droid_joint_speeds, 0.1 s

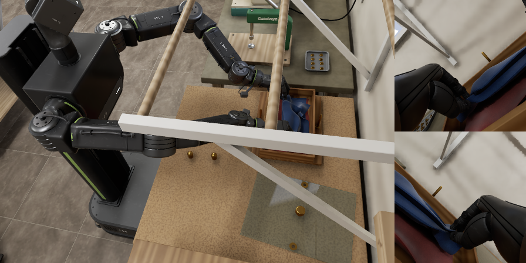R joints 92 -1 -129 60 -164 43 -62, 729 41 63, 56 7 -82, 82 12 57, 0, tips 13 26 104, 20 36 103, 5 35 104, -8 36 47, -18 35 43. L joints 84 44 -109 86 -1 -41 105, 704 227 65, 56 0 -83, -83 0 -56, 0, tips 14 -26 103, 19 -38 104, 4 -35 103, -9 -36 47, -18 -35 43. Torso joints 591. Base. Camera 665 -599 937, -23 56 -79, 97 23 -12

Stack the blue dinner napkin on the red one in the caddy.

[-0.02, 0.00, 0.03, -0.02, 0.01, 0.00, -0.03, 1.00, 0.000, 0.000, 0.000, 0.000, 0.000, 0.000, 0.000, 0.000, 0.000, 0.000, 0.000, 0.000, 0.000, 0.000, 0.000, 0.00, 0.01, 0.00, 0.02, 0.00, -0.01, 0.00, 1.00, 0.000, 0.000, 0.000, 0.000, 0.000, 0.000, 0.000, 0.000, 0.000, 0.000, 0.000, 0.000, 0.000, 0.000, 0.000, 0.000, 0.000, 0.000, 0.00]
